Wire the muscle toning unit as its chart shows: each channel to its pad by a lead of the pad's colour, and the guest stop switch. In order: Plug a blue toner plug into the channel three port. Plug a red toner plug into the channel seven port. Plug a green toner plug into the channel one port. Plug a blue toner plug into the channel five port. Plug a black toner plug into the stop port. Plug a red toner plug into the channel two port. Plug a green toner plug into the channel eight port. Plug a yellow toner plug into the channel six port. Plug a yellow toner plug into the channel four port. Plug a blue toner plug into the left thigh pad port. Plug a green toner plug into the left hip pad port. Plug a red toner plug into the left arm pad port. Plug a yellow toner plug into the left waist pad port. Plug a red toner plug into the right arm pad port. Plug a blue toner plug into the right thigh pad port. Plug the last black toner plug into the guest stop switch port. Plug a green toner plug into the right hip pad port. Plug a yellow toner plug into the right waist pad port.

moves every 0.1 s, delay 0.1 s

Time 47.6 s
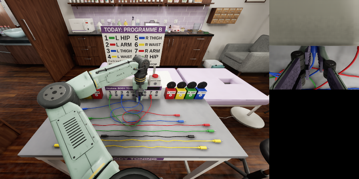C539 R504616371500600503600500500012e436562310 E500539

R500500516
R500500513
hold
hold
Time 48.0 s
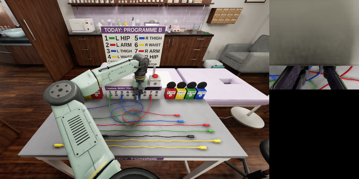C539 R504616375500600501600500500012e439562313 E500539

hold
R500501502
R500501499
R500501498
hold
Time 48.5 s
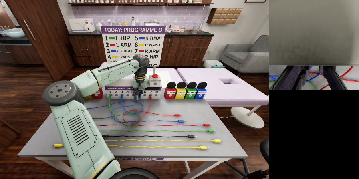C539 R504616374500600502600500500012e438562312 E500539

hold
R500500499499500500515
R500500499499500500506
hold
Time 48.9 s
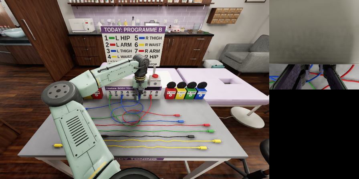C539 R504616374500600503600500500012e437562311 E500539

hold
R499496497
R498487492
R494480483
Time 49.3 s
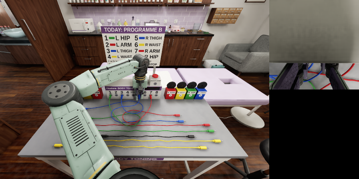C539 R504616374500600502600500500018e437561311 E500539

R486479471500498500500e483486477
R477483461500490500500e474485465
R469489454500477500500e470487456
R466496452499468500500e469489450
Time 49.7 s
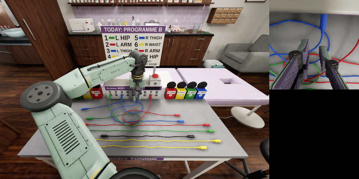C539 R498608363500600503600500506018e430556302 E500539

R463501451499463500500e471490445
R463503452499462500500e474491442
R463504452499461500500e478492439
R463504453499462500500e483493437
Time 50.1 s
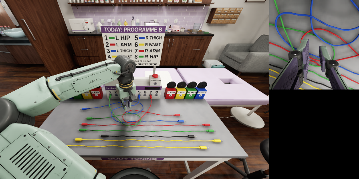C539 R484607342498600503585500553018e418552279 E500539

R463505452499462500500e487497435
R466505456499462500500e487511442
R469504461499461500500e492512448
R475503468499464500500e498504455
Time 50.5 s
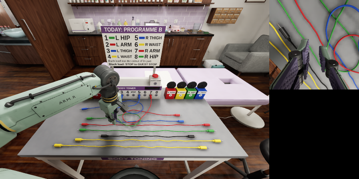C539 R467609321497600502538499592018e411554247 E500539

R482503476499469500500e503495464
R488502484499478500500
R494501493499490500500
hold
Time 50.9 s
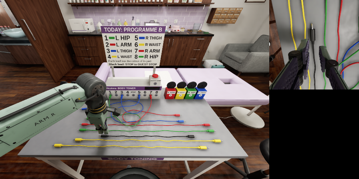C539 R461610312497600500500500600018e413552236 E500539

hold
hold
R500510501
R501520501500500501500
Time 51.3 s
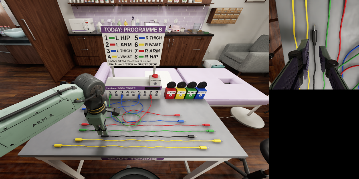C539 R460610312497600500500500600018e413552236 E500539

R501527501
R500528500
R500522500
R500516500
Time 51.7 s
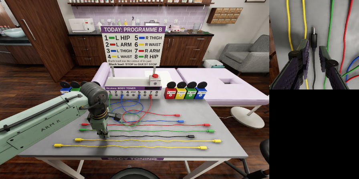C539 R460622312496600500500500600018e411557239 E500539

R500508500
hold
hold
R500500500500500500482
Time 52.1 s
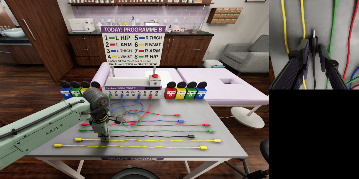C539 R461625312496600500500500600018e410558239 E500539

hold
hold
hold
hold
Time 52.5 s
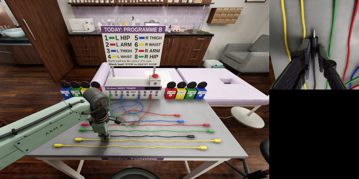C539 R461625312496600500500500600013e410558239 E500539

hold
hold
hold
R500490501500503500500e502493499
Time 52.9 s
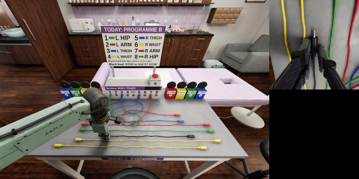C539 R461625312496600500500500600012e410558239 E500539

R501479503500507500500
R502470511500518500500
R503467521500528500500
R505466535499534500500
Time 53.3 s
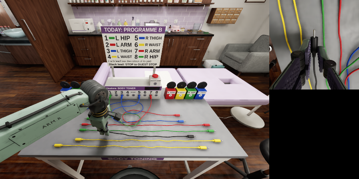C539 R461615315496600501518500598012e411556240 E500539

R507469544499536500500
R509473550500536500500e505498552
R512478552501536500500e509498553
R521484551501536500500e513499555
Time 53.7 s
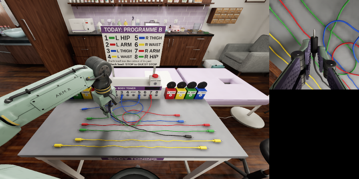C539 R464603334497600501564501577012e412555258 E500539

R530491548500536500500
R540501539501536500500
R546510531501535500500
R547519527501533500500e521513546
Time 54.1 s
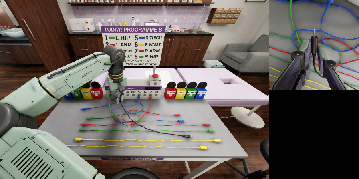C539 R477600352499600502594500534012e418556282 E500539

R543526527500530500500e522513542
R531530526501519499500
R519529525501508499500
R508523520
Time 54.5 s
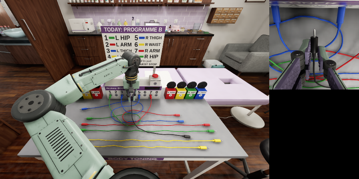C539 R493612365500600502600500499012e428564302 E500539

R502516513
R500509506
R500503502
hold
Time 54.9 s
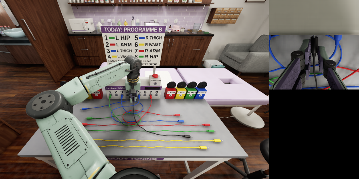C539 R494616368500600503600500499012e429566304 E500539

hold
R499499503
R499499507
R500499510
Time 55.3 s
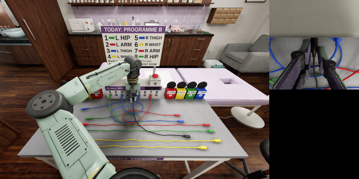C539 R494616369500600503600500500012e429566304 E500539

R501500511
R500500514
R500500515e507498507
R500501512e505496504
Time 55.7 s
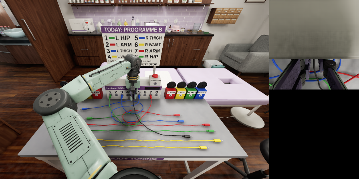C539 R494616374500600501600500499012e433566308 E500539

Re502497501
hold
hold
R500500502
R500500499
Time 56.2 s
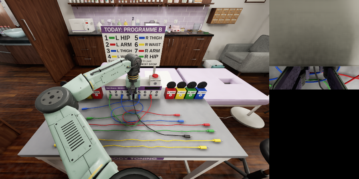C539 R494616375500600501600500500012e433565308 E500539

R500500498
hold
hold
R500499499500500500514
